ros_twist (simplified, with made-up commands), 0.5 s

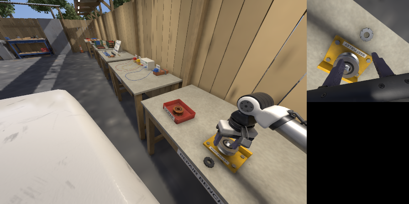R 634 10 123, 1 0 -100, -52 86 -1, 64. Base. Camera 233 61 538, 58 56 -59, 69 -72 0

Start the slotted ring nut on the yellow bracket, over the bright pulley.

twist: {linear: {x: -0.047, y: 0.015, z: -0.013}, angular: {x: 0.00, y: 0.01, z: 0.70}}
gripper: {position: 0.064}
cmd_vel: {linear: {x: 0.000, y: 0.000}, angular: {z: 0.000}}
